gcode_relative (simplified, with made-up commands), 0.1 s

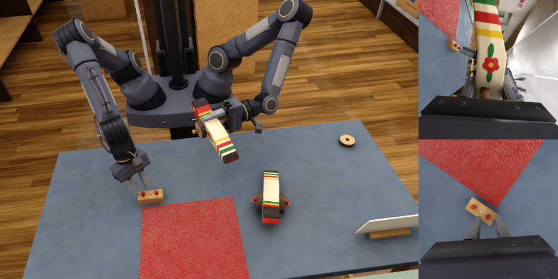R 565 -146 857, 20 16 -97, 64 -77 1, 30. L 450 87 996, 34 -94 -1, 6 1 100, 49. Base. Camera 1282 38 1717, -73 5 -69, 11 99 -5

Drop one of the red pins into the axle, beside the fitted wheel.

T1 G91 G1 X0.2 Y-0.3 Z-3.8
T2 G91 G1 X0.0 Y0.0 Z0.0 A0.0 B0.0 C0.0 S39.0
